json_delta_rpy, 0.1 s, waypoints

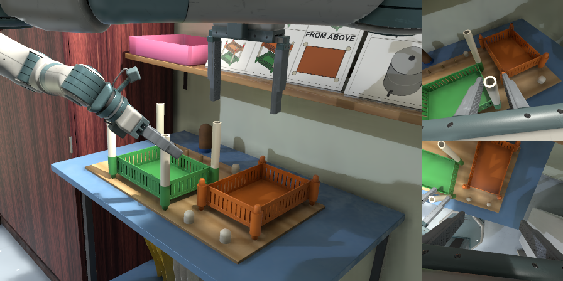R 483 -343 1094, 5 0 -100, -5 -100 0, 128. L 514 -140 934, 67 -38 -64, -50 -87 -1, 45. Base. Camera -186 -693 1275, 80 50 -34, 55 -84 4

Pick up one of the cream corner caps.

{"right": {"position": {"x": -0.1, "y": 0.1, "z": 0.0}, "rotation": {"roll": 0.2, "pitch": 0.6, "yaw": 0.6}}, "left": {"position": {"x": -24.3, "y": 14.9, "z": 25.2}, "rotation": {"roll": -0.1, "pitch": -0.1, "yaw": 0.3}}, "base": {"forward": 0.0, "left": -0.1, "turn_left": 0.0}}
